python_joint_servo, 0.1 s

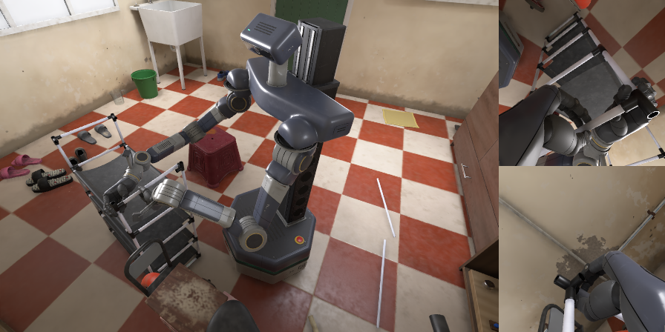R joints 27 50 -64 66 110 -28 22, 643 33 707, -2 99 -12, 100 1 -9, 6, tips 16 36 123, 24 57 125, 7 58 125, -10 43 56, -22 42 51. L joints 18 42 -33 93 59 -87 153, 553 -4 729, 43 -90 -7, 12 -2 99, 7, tips 13 -34 124, 23 -55 125, 6 -57 125, -10 -43 56, -22 -42 51. Torso joints 281. Base. Camera 467 693 1392, -32 -67 -67, -90 43 1
right.servo_j([0.472, 0.880, -1.122, 1.144, 1.929, -0.485, 0.381])
right.gripper.move(0.006)
right.move_thumb(0.016, 0.036, 0.123)
right.move_index(0.024, 0.057, 0.125)
right.move_middle(0.007, 0.058, 0.125)
right.move_ring(-0.010, 0.043, 0.056)
right.move_little(-0.022, 0.042, 0.051)
left.servo_j([0.308, 0.729, -0.573, 1.618, 1.022, -1.521, 2.675])
left.gripper.move(0.007)
left.move_thumb(0.013, -0.034, 0.124)
left.move_index(0.023, -0.055, 0.125)
left.move_middle(0.006, -0.057, 0.125)
left.move_ring(-0.010, -0.043, 0.056)
left.move_little(-0.022, -0.042, 0.051)
torso.move(0.281)
base.move(0.000, 0.000, 0.000)

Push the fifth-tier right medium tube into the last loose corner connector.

right.servo_j([0.495, 0.889, -1.169, 1.182, 1.881, -0.436, 0.462])
right.gripper.move(0.000)
right.move_thumb(0.018, 0.051, 0.117)
right.move_index(0.020, 0.039, 0.117)
right.move_middle(0.006, 0.048, 0.119)
right.move_ring(-0.011, 0.043, 0.056)
right.move_little(-0.021, 0.042, 0.051)
left.servo_j([0.315, 0.742, -0.560, 1.592, 1.052, -1.537, 2.647])
left.gripper.move(0.000)
left.move_thumb(0.019, -0.054, 0.117)
left.move_index(0.021, -0.044, 0.120)
left.move_middle(0.006, -0.052, 0.123)
left.move_little(-0.021, -0.041, 0.051)
